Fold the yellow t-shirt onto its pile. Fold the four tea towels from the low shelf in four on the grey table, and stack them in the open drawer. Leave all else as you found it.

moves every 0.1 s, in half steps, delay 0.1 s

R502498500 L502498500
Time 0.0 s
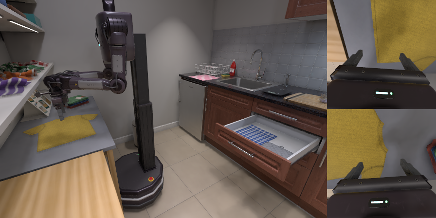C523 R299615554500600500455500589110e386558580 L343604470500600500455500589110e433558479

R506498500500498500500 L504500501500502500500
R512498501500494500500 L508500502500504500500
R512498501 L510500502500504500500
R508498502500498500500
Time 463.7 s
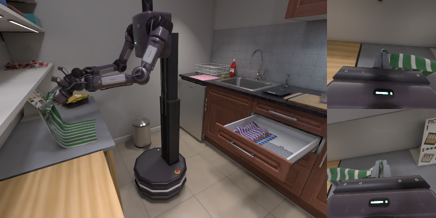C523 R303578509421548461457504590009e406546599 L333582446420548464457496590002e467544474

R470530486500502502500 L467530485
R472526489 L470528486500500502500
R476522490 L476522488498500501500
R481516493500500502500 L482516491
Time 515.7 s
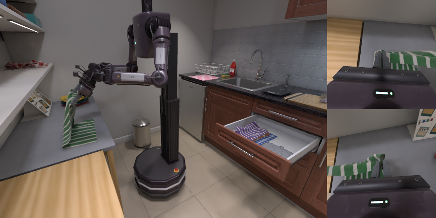C523 R337579526435569467458503591009e429554614 L366579461433568472458496591002e494550474

R502430500 L502428500500500498500
R501428502500502498500 L504428501
R503430503 L504428501
R506428501 L504428501500500498500
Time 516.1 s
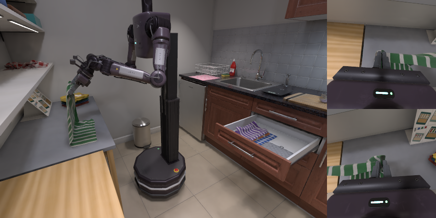C523 R337563526435569468459504591009e425553612 L367563461433569472458496591002e491551476

R506428501 L506428500
R508428502502500499500 L508430502
R507432504 L509432504
R507438504 L510436502500500498500
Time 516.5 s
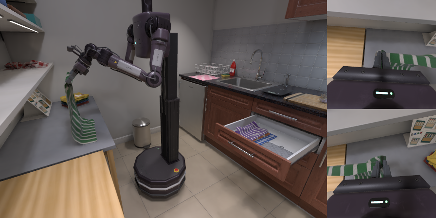C523 R338547526436570468459503591009e419552609 L368548461434570472458496591002e484552483

R510448502 L508448502
R509458504500500498500 L507458504
R505468503 L508468502
R506478501 L506476501
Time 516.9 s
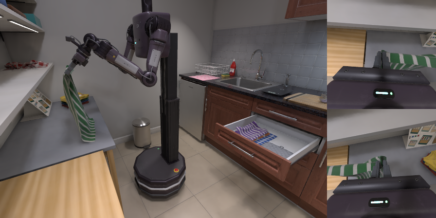C523 R339537527437571468458504591009e415550606 L369537462434570473458496591002e477552489

R504488501 L504486501
hold
hold
hold
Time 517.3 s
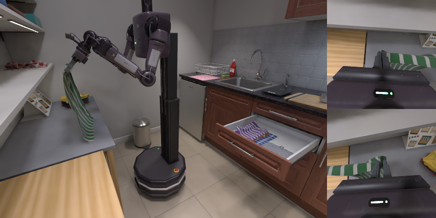C523 R340535527437571468458504591009e414550605 L369535462435570472458497591002e474552490

hold
hold
hold
hold
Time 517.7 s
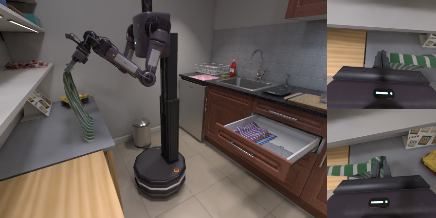C523 R339535527437571468458504591009e414550605 L369535462435570473458497591002e475552490

hold
hold
hold
hold
hold
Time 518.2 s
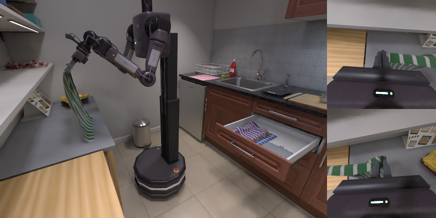C523 R339535527437571468458504591009e414550605 L369535462435570473458497591002e475552490

hold
R500502500500500502500 L498504500
R494508499499500504500 L495510497500500502500
R489516495499500504500 L491516494499500504500
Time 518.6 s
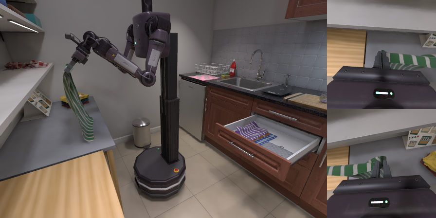C523 R339535526436570468458504591009e414550605 L369536461434570472458497591002e475552490

R485520494497500505500 L487520493497500505500
R480524491497500505500 L482526491496500507500
R476530490498500508500 L476532490496500507500
R472536489498500510500 L472536487496500509500
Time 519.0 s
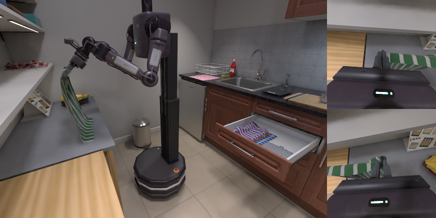C523 R335541524434567467458504591009e416551605 L365541460432567471458497591002e478551484

R468540488496500509500 L469540486496498509500
R466540487496500509500 L466542487498498510500
R466540487495500511500 L467540485495500511500
R467538485495500511500 L467540485495500511500
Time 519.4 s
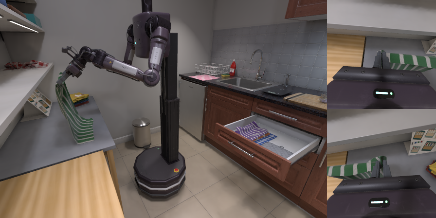C523 R327550521429562465458503591009e417551606 L357550456428561468457496590002e482548474

R466538487496500509500 L467540485495500511500e490486473
R464538487496500509500 L466538487496500509500e485486480
R464538487496500509500 L464538487496498509500
R464536487495500511500 L463536484495498511500
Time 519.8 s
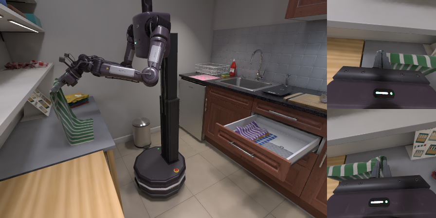C523 R319559518425555463457504590009e418551605 L349560453424555466457497590002e481545468

R464536487495500511500 L464536487496500509500
R464536489 L464536489497500505500
R464536489499500504500 L464536487499500504500
R462536486 L462538486499500504500
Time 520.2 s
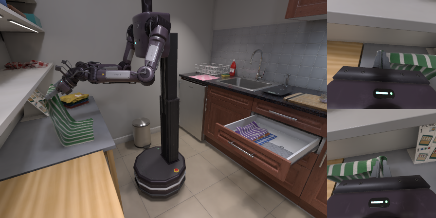C523 R310568514422550461457504590009e416551602 L340569449421550464457497590002e476544468

R462538486500502502500 L462538488
R462536488499502504500 L462536488500502502500
R462534488 L462534488500502502500
R462534488500502502500 L462534488
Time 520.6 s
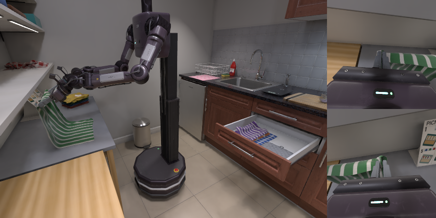C523 R301577511421548461457503590009e411548595 L331577445420548464458496591002e467542471

R462534488498502501500 L460534488498500501500
R463532491 L462530488
R467526492500502502500 L467526492500500502500
R475520494 L475520494
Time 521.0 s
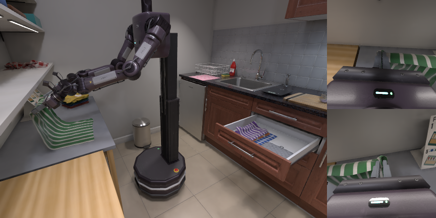C523 R292585508420547461458504591009e406543588 L322585442419546464458497591002e456537475

R481516495500500502500 L481516495500500502500
R486510497500500502500 L486510497
R492506500 L494504499
L502500500
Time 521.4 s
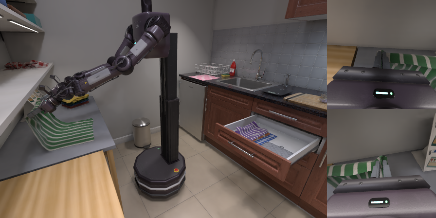C523 R288589506420545461458504591009e401539582 L317590441418545464458496591002e445530479

hold
hold
hold
hold
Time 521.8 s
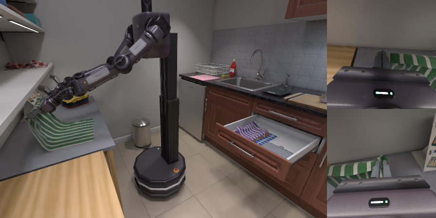C523 R287589506420545461458504591009e401538581 L317590441419546464458496591002e443529480

hold
L506494501
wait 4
R509502504 L512498503
R515506506 L519504507
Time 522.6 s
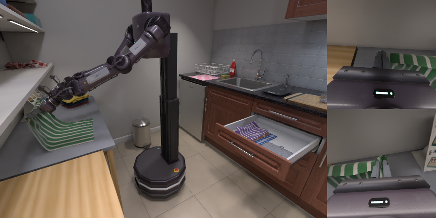C523 R287589506420545461458504591009e401538581 L317590441419546464458496591002e443529480

R520510509500500498500 L524508510500502498500
R526512513 L530512512
R533518515503502497500 L536518513501500496500
R539524518503502495500 L539522516501500494500
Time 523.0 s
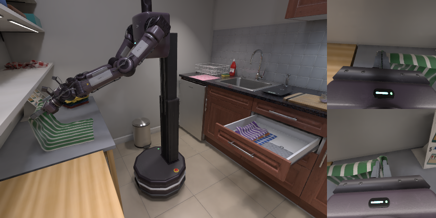C523 R291592507420546461458504591009e403541584 L321592442419547465459497591002e449533479

R543528519503500495500 L543526517503502495500
R547532520503500495500 L547532520503502495500
R548532521501502496500e521518522 L549534519501500496500
R548534521501502494500 L549534519501500494500
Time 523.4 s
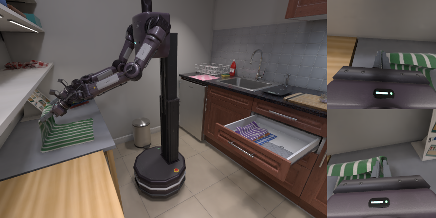C523 R300599511422551463459503591009e410546589 L329599446421551467459496591002e458540478

R548534522503500495500 L547534520503502495500e530514495
R548534522503500495500 L547532520503502495500e528512495
R548536521501500494500 L547536518501500494500e527512499
R547534520501500494500 L547536518501500494500
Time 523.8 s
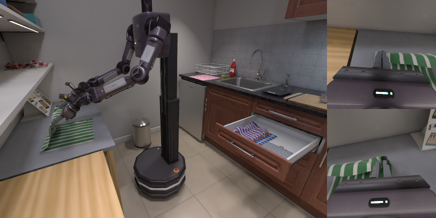C523 R310607516424555464459504591009e416550595 L339607451423555468460496591002e467545477

R547534520503502495500 L547534520501502494500
R547534520503502495500 L545534518501502494500
R547536520503500495500 L545536518503500495500
R545536520503500495500 L545536520504500493500
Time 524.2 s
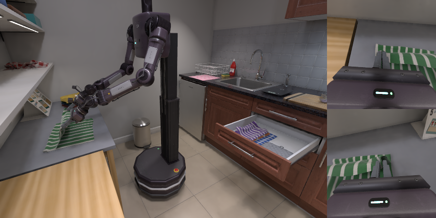C523 R321615520427559466460504592009e422553599 L349615455425559469460497592002e475548477

R544538521503500495500 L545536520502500492500
R547538520502500492500 L545536518501502494500
R547536520502502492500 L545536518503502495500
R545536520503502495500 L545538518503500495500
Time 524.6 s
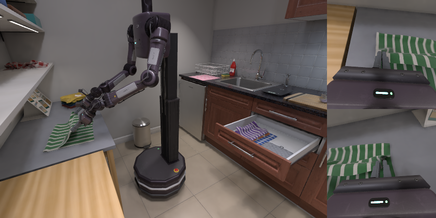C523 R331624525430563467460504592009e428555603 L359624459428563471460497592002e481550478

R545538520503500495500 L545538518501500494500
R545538520503500495500 L545538518502502492500
R540536520503500495500 L541534517502502492500
R537532518501500494500 L535530515501500494500
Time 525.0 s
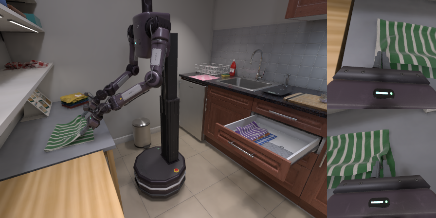C523 R340632529433567469461504592009e433556605 L369633463431567473461497592002e486552480

R531526514501500494500 L530526512501500496500
R524520512 L524520510501500496500
R518514509502502499500 L519514507
R513510505 L513510505500500498500
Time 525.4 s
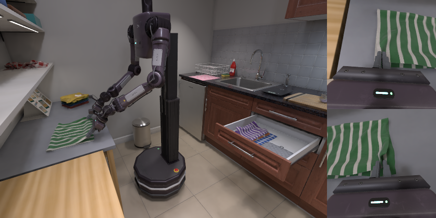C523 R347639532435570469461504592009e436556606 L375639466433570474461497592002e489553481

R507504504 L508504502
R503500503500500500500
hold
hold
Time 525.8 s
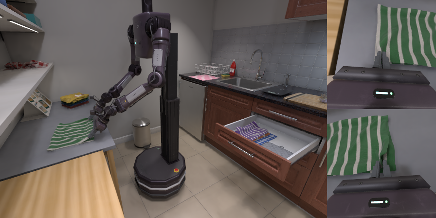C523 R349640532436570470461504592009e437556606 L377640466434571475461497592002e490553482

R500498502
hold
R499498504
hold
R500498502
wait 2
R499502504 L500502502
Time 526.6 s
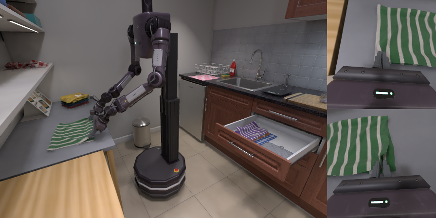C523 R348640533436570470461504592009e437556606 L377640466434571475461497592002e490553482

R499504506 L499504504
R498506508 L499504504
R496504507500500500510 L499504504500500500510
R496500509500500500507 L502502499500500500509
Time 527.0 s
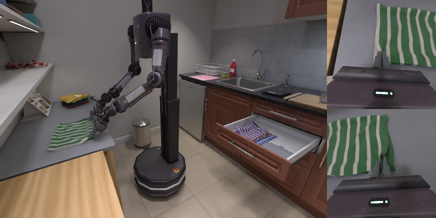C523 R348641533436570470461504592009e436556606 L376641467434571475461497592002e488553482

R497496512500500500514 L506496493500500500520
R499494512 L506494491
R498492508500500500518 L506494493500500500522
R498494510 L506494493
